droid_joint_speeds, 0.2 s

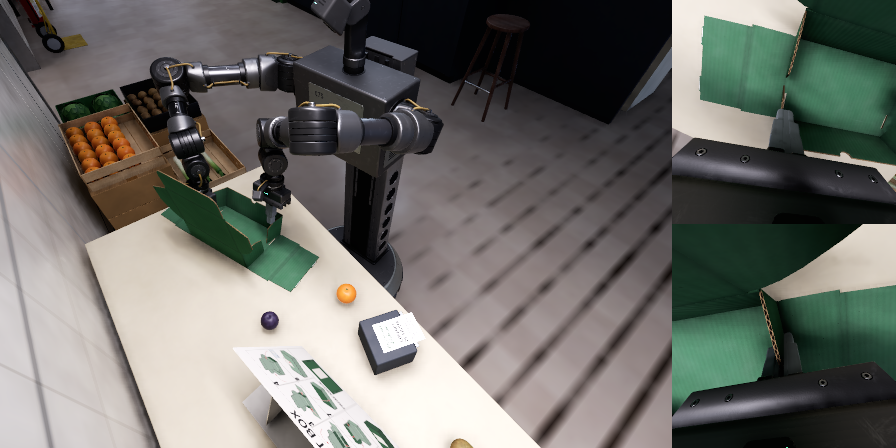R joints 98 35 -118 107 -57 -13 -32, 548 -242 22, 26 6 -96, 20 -98 0, 2. L joints 114 -7 -113 114 -66 1 37, 430 -3 107, 24 3 -97, 14 -99 0, 0. Torso joints 695. Base. Camera 849 628 921, -50 -43 -75, -66 75 1

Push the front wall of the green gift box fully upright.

[0.07, -0.02, 0.02, 0.06, -0.08, 0.07, 0.04, 1.00, -0.08, 0.01, -0.07, -0.06, 0.02, -0.08, -0.07, 1.00, 0.001, 0.000, 0.000, 0.00]
